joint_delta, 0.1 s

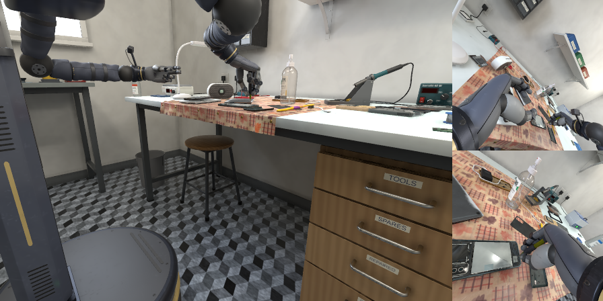R joints 44 27 -68 98 4 -89 88, 572 -132 817, 15 -4 -99, 88 -44 16, 3, tips 15 37 124, 24 55 125, 6 55 125, -10 41 57, -22 41 52. L joints -17 27 7 103 121 -36 -4, 469 231 905, 29 -96 0, -96 -29 0, 35, tips 15 -22 124, 24 -72 125, 6 -72 125, -10 -40 66, -22 -39 59. Torso joints 703. Base. Camera -69 -724 856, 63 72 -29, 75 -66 0

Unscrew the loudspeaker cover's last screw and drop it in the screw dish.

R507547476517535598441497t501517494i498493497m500494497r499501499l500500499 L503501497499498502503499t500500500i500500500m500500500r500500500l500500499 B500500500
